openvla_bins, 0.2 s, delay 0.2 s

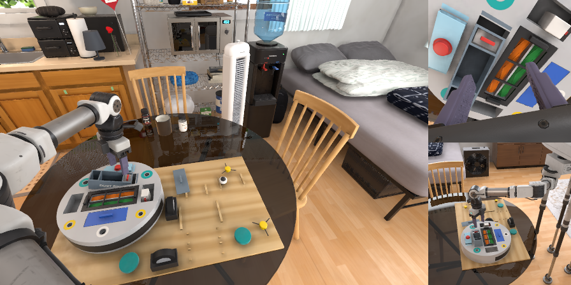R -326 81 681, -8 85 52, 80 37 -47, 63. Base. Camera 656, 0 -79 -61

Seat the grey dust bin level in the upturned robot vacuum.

122 130 132 125 147 149 147 128 128 128
